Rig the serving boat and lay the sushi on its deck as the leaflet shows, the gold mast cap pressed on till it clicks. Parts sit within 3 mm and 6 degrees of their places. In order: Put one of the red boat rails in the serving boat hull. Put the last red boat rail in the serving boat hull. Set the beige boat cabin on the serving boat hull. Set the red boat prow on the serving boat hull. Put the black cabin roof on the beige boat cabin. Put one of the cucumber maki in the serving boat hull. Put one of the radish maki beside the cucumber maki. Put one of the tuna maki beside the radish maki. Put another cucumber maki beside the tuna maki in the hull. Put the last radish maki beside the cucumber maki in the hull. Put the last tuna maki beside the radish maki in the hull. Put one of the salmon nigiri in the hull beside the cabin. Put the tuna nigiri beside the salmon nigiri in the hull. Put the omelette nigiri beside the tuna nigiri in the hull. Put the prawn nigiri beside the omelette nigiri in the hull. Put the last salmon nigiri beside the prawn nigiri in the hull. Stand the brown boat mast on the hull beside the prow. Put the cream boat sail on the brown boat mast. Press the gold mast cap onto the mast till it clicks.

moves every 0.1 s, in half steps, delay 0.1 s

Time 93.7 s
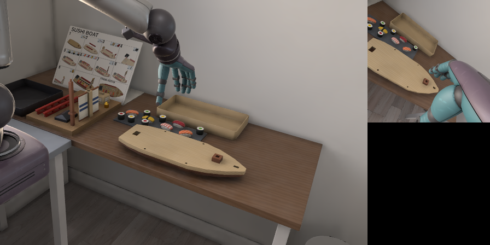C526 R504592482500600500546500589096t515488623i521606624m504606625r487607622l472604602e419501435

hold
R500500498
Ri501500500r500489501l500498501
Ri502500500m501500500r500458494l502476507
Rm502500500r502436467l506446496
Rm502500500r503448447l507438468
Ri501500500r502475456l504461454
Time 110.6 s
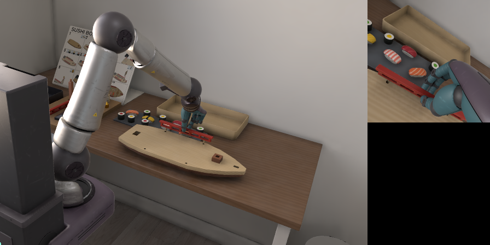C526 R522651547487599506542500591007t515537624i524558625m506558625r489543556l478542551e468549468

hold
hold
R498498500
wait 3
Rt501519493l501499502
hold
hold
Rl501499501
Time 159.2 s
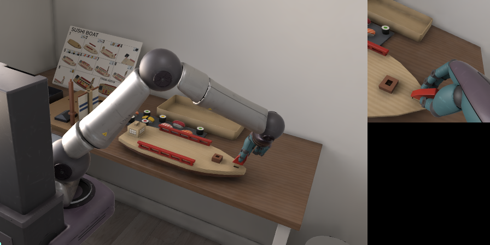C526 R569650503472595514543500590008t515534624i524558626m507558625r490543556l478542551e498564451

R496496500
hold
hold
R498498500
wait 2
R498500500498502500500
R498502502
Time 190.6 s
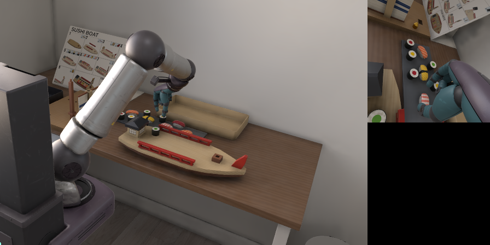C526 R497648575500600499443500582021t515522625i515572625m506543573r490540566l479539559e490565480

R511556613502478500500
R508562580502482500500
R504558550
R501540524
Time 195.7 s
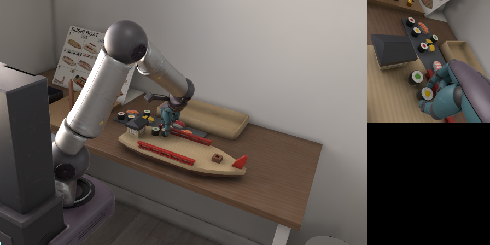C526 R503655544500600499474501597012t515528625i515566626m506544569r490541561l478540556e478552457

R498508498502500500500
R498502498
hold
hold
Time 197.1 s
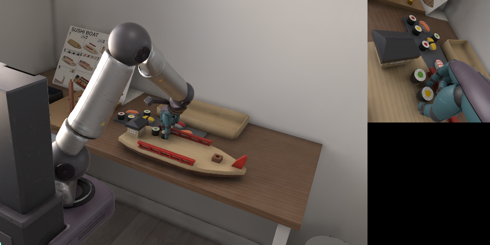C526 R503657544500600500474500597022t514521625i515573626m506544570r491541563l479540557e479552457

Rm500500502r499500502
Rt501500500m500500502
Rm500500502r500500502
Rm500500502
hold
Rm500500502
hold
R500496498
R500486498
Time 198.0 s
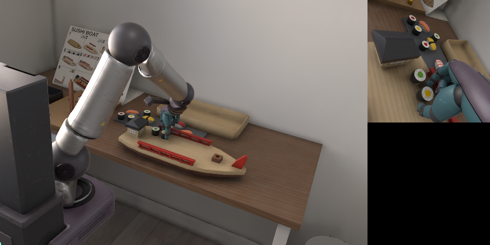C526 R503656544500600500474500597022t515521625i515573626m506544574r490541566l479539559e479552457

R498470500
R494452508500496500500
R485442521500490500500
R470450553500480500500
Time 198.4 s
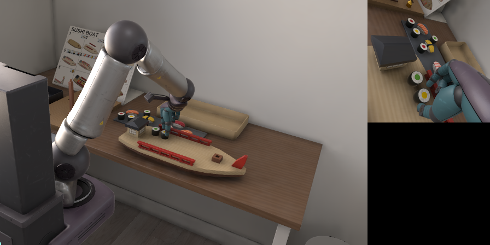C526 R503651545500600500473500596022t515521625i515573626m506544574r490541566l479539559e476551456

R452468580500470500500
R439488603500464500500
R433504615500460500500
R431516617500460500500
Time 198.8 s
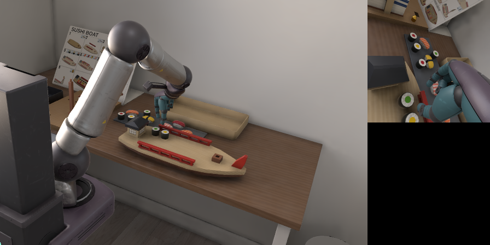C526 R495647559500600500457500590022t515521625i515573626m506544574r490541566l479539559e480554464

R431528615500458500500
R435544605500460500500e542560602
R444558590502464500500e538562598
R461562564502472500500
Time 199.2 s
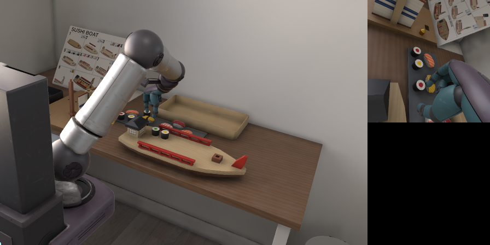C526 R485653576500600499439501579022t515521625i515573626m506544574r490541566l479539559e487562479

R476556537502482500500
R489538518
hold
hold
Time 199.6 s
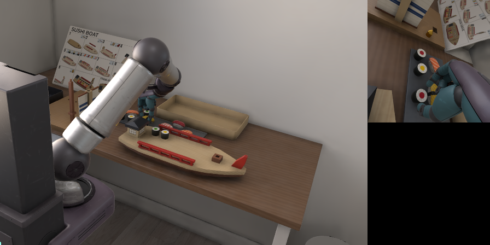C526 R482660581500600500433500574022t515521625i515573626m506544574r490541566l479539559e490568486

hold
hold
R500510498t500499500i500501500
R500522498
R500530498
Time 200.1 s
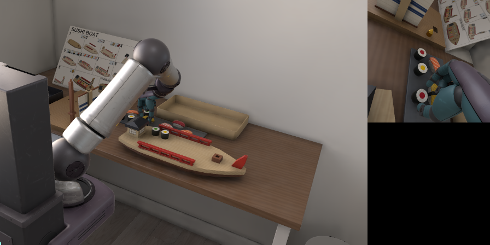C526 R482661581500600500433500574023t515521625i515573626m506544575r490541566l479539559e490568486

R500528498t500499500
R498518498
hold
R500504498
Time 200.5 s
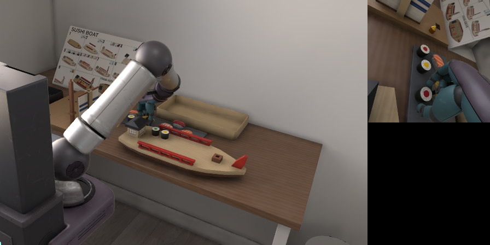C526 R482665581500600500433500574024t515520625i515574626m506544575r490541566l479539559e492570487

hold
R500500498
hold
Rt500506500i500494500
hold
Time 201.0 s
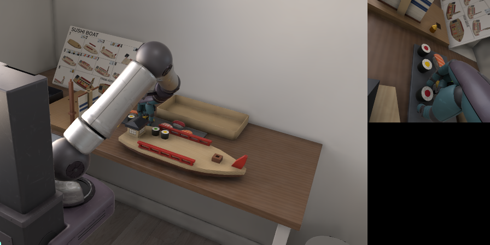C526 R482666581500600500433500574024t515520625i515574626m506544575r490541566l479539559e492570487

Ri500494500
Rt500505500i500494500
Rt500505500i500496500
Rt500504499i500495499m500500499
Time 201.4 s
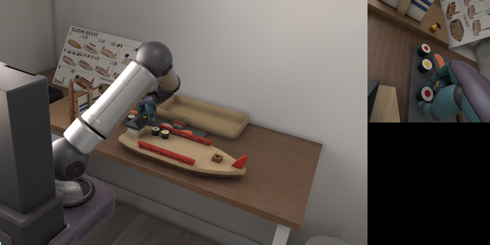C526 R482666581500600500433500574015t515526625i515567626m506544575r490541566l479539559e492570487

R500496498m500500497r500500498l500500498
R500480498t500507498i500492498r500500497
R502460494m500500497l500500497
R511430482500506500500m500500497r500500497
R524410465500516500500
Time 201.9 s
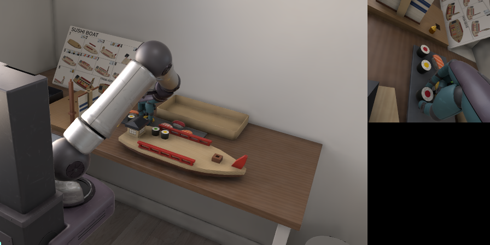C526 R482663581500600500433500574013t515526624i515566626m506544571r490541563l479539557e490568486

R545408438500524500500
R562420415500532500500
R577442395500536500500
R583462386500538500500
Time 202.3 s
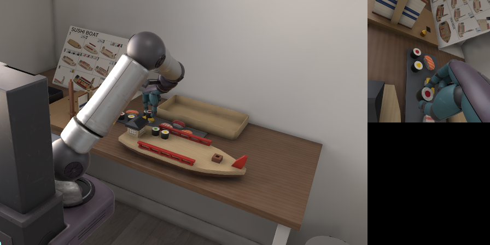C526 R489650572500600500442500582013t514527624i515565626m506544569r491541561l479539556e485558473

R585480380500538500500
R587490378500538500500
R585502382500536500500t501505499i501495499m500500499l500501499
R579514389498534500500
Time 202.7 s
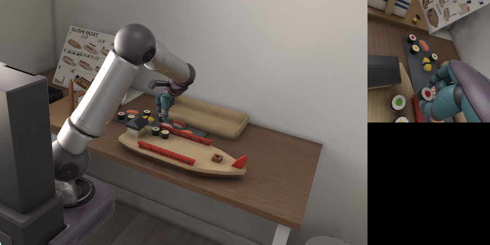C526 R502646554500600501460500592012t515527624i515565626m506544569r491541561l479539556e479553460

R560526413498526500500
R541534440498518500500
R521528467
hold
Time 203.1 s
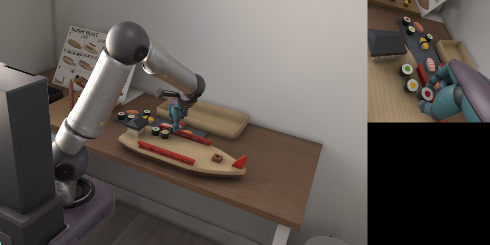C526 R512650541500600500473500596012t515527624i515565626m507544569r491541561l478540555e478552455

hold
hold
R500500498
hold
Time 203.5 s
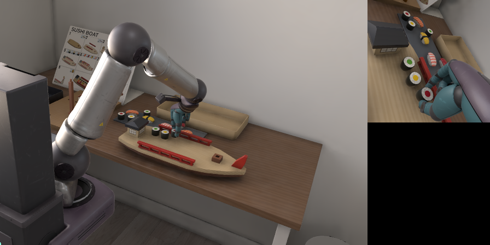C526 R513652540500600500474500597012t515527624i515565626m507544569r491541561l478540555e479552455

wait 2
R498512498
R498524500
R498530500
R498526500
R500516498
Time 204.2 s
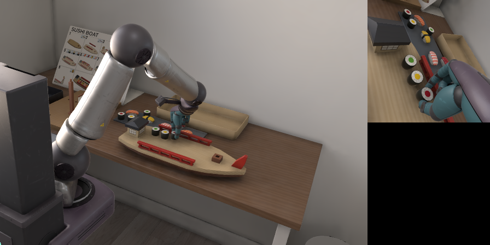C526 R512655540500600500474500597012t515527624i515565626m507544569r491541561l478540555e481553456

hold
hold
R498500498
hold
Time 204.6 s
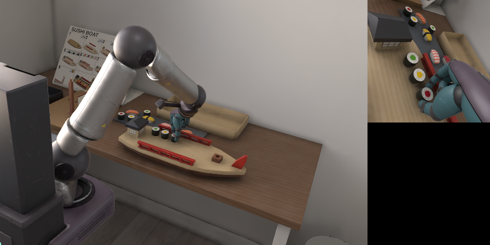C526 R513657540500600500474500597012t515527624i515565626m507544569r491541561l478540555e482554456

hold
Rt501503500i500498500
Rt501500500i500500501
Rt500498500i500502500
Rt500496500i500504500
Rt500493500i500507499m500500502r500500501l500500501
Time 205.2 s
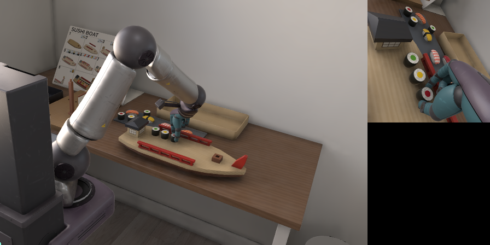C526 R512657540500600500474500597014t515526624i515566626m507544569r491541561l478540555e482554456

Rt500495500m500499503r500500502l500500502
Rt500498500m500499504
Ri500501500m500500503r500500502l500500502
Rm500500503r500500502
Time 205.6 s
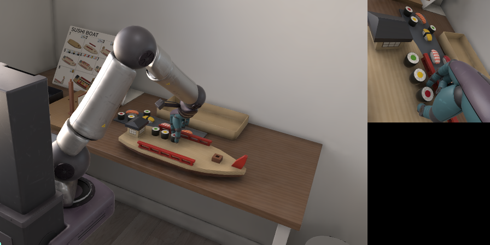C526 R512657540500600500474500597022t515521624i515573625m507543572r491541563l478540557e482554456

Rl500500501
Rr500500502l500500501
Rl501499502
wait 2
R500484498
R498466500
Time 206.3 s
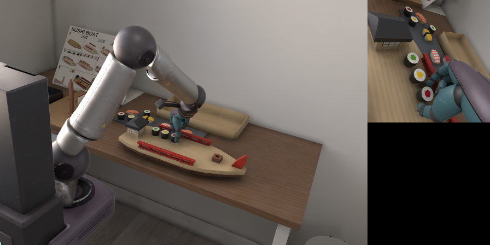C526 R512657540500600500474500597022t515521624i515573626m507543574r491541566l479539560e482553456

R491446514502492500500
R483436531502484500500
R469446561500470500500
R458464586500460500500
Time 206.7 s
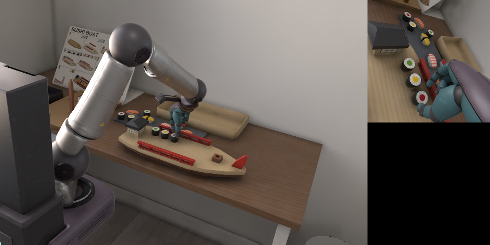C526 R511649542500600500470500595022t515521624i515573626m507543574r491541566l479539560e479552456

R447486606500452500500
R443498616500450500500
R441506619500450500500
R441508619500452500500
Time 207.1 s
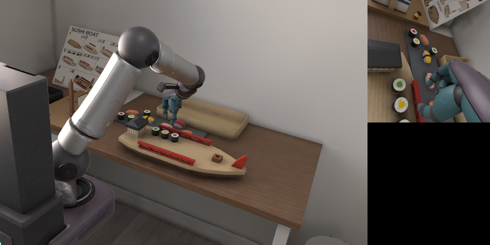C526 R504647558500600500448500585022t515521624i515573626m507543574r491541566l479539560e487558467

R438510623500464500500
R436512629
R434518633
R432524635502498500500
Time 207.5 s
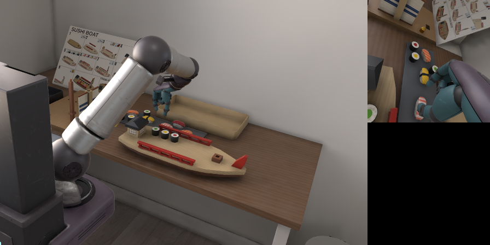C526 R494648578500600499433500574022t515521624i515573626m507543574r491541566l479539560e491567483

R434538629
R441550617
R456558588
R471556557
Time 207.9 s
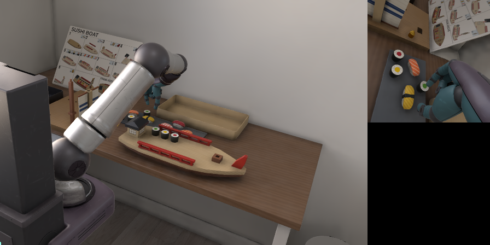C526 R484654598500600499432500574022t515521624i515573626m507543574r491541566l479539560e489576499

R485540527
R494522510
hold
hold
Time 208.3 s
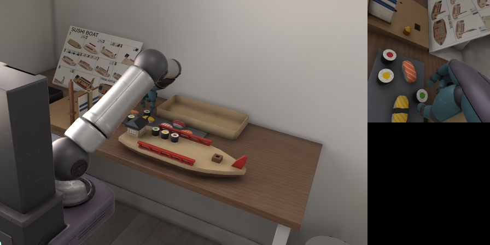C526 R482661603500600500432500574022t515521624i515573626m507543574r491541566l479539560e489580503

hold
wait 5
R502510498t500498500i500501500
R502520498
R502528498
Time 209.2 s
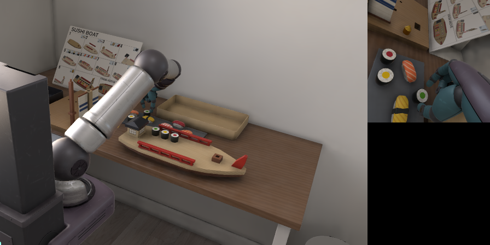C526 R482661603500600500432500574022t515521624i515573626m507543574r491541566l479539560e489581503

R500528498
R500520498
hold
hold
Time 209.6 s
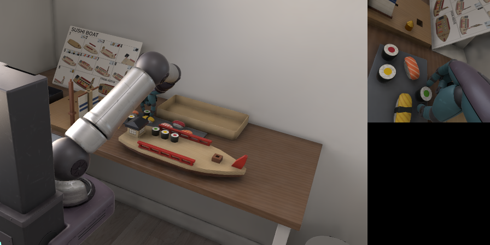C526 R482666603500600500432500574024t515520624i515574626m507543574r491541566l479539560e490582504

hold
hold
Rt500506500i499495500
hold
Ri500494500
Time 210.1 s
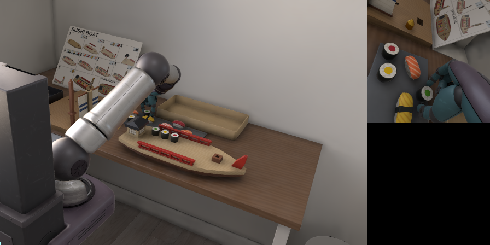C526 R482666603500600500432500574020t515522624i515572626m507543574r491541566l479539560e490582504

Rt500504500i500494500
Rt500504500i500494500
Rt500501500i500498500
Rt500504499i501495499m500500498r499500499l500500499
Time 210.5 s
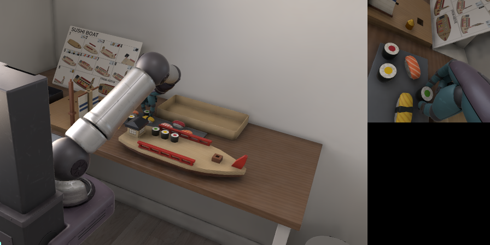C526 R482666603500600500432500574014t515526625i515567626m507543574r491541566l479539560e490582504

Ri501495498m500500497r499500497l500500497
R500496498t501506499i501493499m500500497
R500478496m500500497r500500497
R502456492m500500497r500501498l500501498
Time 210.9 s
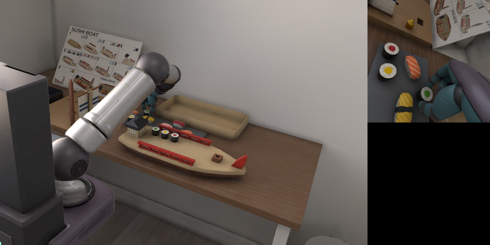C526 R482666603500600500432500574014t515526624i515566626m507543571r490540563l479539557e490582504

R511428476500506500500r500501498
R524408457500512500500
R541410426500518500500
R556422400500522500500
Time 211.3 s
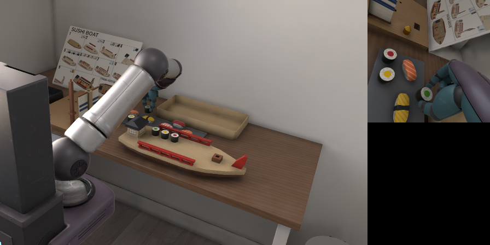C526 R484656599500600500435500576013t515526625i515565626m507543569r490541561l478540555e489574497

R569446379500524500500
R574466369500526500500
R576480365500526500500
R576488363498526500500
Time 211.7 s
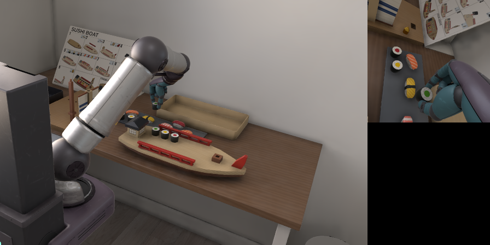C526 R494647582500600501445500584012t515527625i515565626m507543569r490541561l478540555e488563479

R576492363498526500500
R578496363498526500500
R578496363500528500500
R578498363500528500500
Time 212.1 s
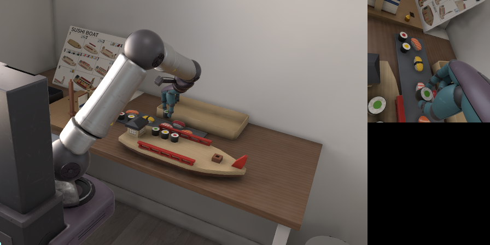C526 R507646561500600500458500591012t515527624i515565626m507543569r490541561l478540555e485556465

R574506367500526500500
R568516377498524500500
R552528402498518500500
R537534432498512500500e501500480
